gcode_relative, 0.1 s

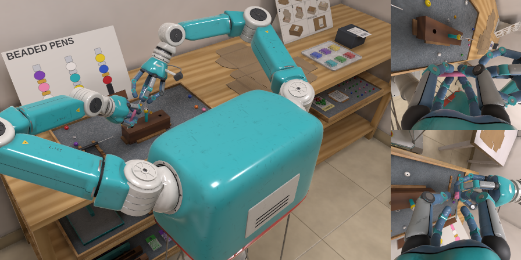R 401 28 231, -13 62 -77, 58 68 45, 31, tips 0 -22 123, 22 0 123, 0 22 123, -22 0 123. L 395 69 190, 15 -76 -64, 79 -29 54, 15, tips 0 13 123, 14 0 122, 0 -15 122, -14 0 123. Base. Camera -418 564 930, 56 -52 -65, -65 -76 6

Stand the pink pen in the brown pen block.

T1 G91 G1 X0.6 Y1.1 Z-0.7 A0.3 B0.0 C-0.3 S29.5
T1 M100 (thumb) 0.0 2.8 -0.4
T1 M100 (index) -2.7 0.0 -0.1
T1 M100 (middle) 0.0 -2.7 -0.1
T1 M100 (ring) 2.7 0.0 -0.1
T2 G91 G1 X0.0 Y0.0 Z0.0 A0.0 B0.0 C0.0 S0.5
T2 M100 (middle) -0.5 1.2 -1.0
T2 M100 (ring) 1.0 0.0 -0.7
